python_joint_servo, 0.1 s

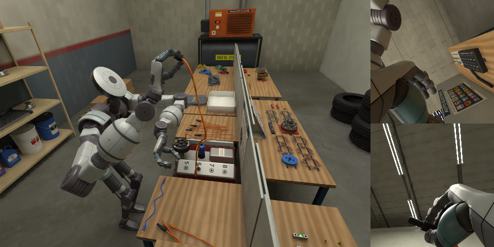R joints 118 68 -52 98 71 14 35, 685 -340 949, 69 68 26, -19 -18 97, 12, tips 22 42 153, 35 76 155, 10 73 154. L joints 117 10 -88 109 18 -32 -9, 635 -391 432, 85 -50 -15, 51 86 0, 50, tips 21 -23 153, 33 -93 155, 9 -93 154. Torso joints 458. Base. Camera 875 -1159 1148, -18 84 -52, 98 18 -4
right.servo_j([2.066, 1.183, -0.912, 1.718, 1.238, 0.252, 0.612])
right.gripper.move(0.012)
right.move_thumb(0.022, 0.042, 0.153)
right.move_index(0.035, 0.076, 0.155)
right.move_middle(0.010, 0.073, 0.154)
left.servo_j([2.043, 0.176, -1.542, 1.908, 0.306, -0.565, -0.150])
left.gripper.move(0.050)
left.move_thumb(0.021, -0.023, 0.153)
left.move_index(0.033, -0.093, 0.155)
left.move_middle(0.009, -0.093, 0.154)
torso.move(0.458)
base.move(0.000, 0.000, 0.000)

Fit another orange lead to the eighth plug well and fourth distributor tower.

right.servo_j([2.067, 1.181, -0.913, 1.717, 1.236, 0.252, 0.612])
right.gripper.move(0.000)
right.move_thumb(0.025, 0.077, 0.138)
right.move_index(0.031, 0.058, 0.148)
right.move_middle(0.008, 0.057, 0.147)
left.servo_j([2.058, 0.237, -1.597, 1.857, 0.346, -0.338, -0.195])
left.gripper.move(0.042)
left.move_thumb(0.021, -0.028, 0.153)
left.move_index(0.033, -0.090, 0.155)
left.move_middle(0.009, -0.090, 0.154)
